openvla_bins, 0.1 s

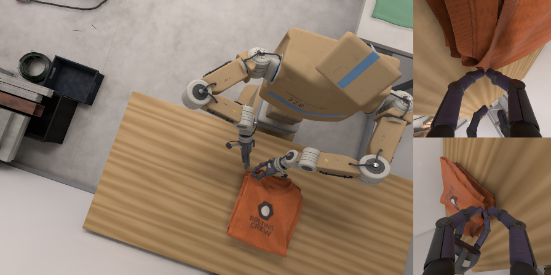R 180 122 1080, 9 78 61, -9 -61 79, 22, tips 0 -19 146, 0 19 146. L 234 172 1130, -57 33 75, -39 69 -61, 0, tips 0 14 146, 0 -3 146. Base. Camera 1216, 0 -10 -99

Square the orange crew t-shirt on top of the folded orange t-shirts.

128 128 128 128 128 128 60 128 126 128 128 130 128 129 129 127 128 128 128 0 128 130 128 128 125 130 128 128 128
